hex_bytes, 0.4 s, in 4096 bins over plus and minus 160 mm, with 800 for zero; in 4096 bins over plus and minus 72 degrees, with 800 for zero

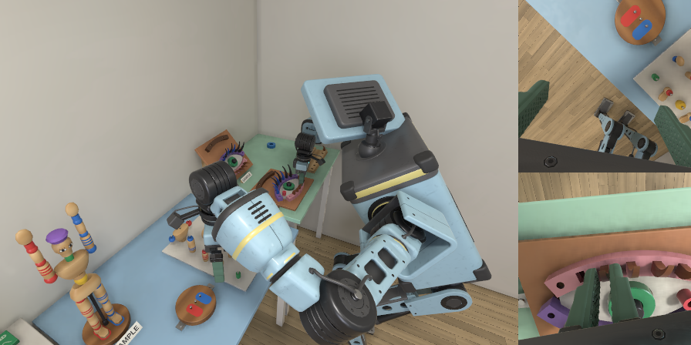R 198 701 1051, -1 100 0, -33 0 -95, 12. L -94 495 430, -1 100 0, -9 0 100, 110. Base. Camera 1492, 0 53 85, 100 1 0

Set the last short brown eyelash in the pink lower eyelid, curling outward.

8296BF5368007FC946C7D800800800800800800000800800800
